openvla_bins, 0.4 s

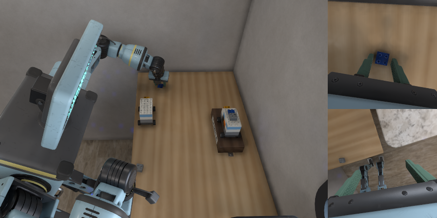R -109 299 769, 0 67 74, -6 74 -67, 110. L -22 -153 1543, 7 39 92, 98 15 -14, 44. Base. Camera 1066, 0 -67 -74

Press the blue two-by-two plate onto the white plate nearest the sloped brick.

128 128 128 128 128 128 255 128 118 118 83 123 135 69 128 128 128
